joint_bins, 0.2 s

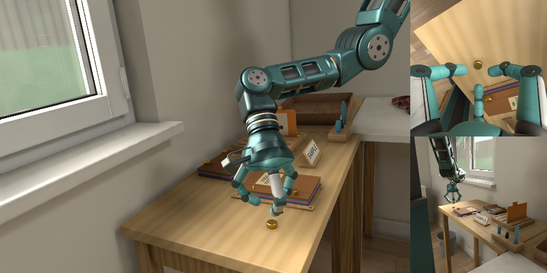R joints -22 27 61 40 -81 97, 481 239 44, 0 0 -100, 19 -98 0, 40, tips 0 -32 138, 24 14 136, -23 13 136. Torso joints 772. Base. Camera 509 811 374, 14 -95 -28, -99 -11 -12

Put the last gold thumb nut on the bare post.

128 128 128 128 128 128 58 128 131 128 128 128 128 128 128 128 128 128 128 128
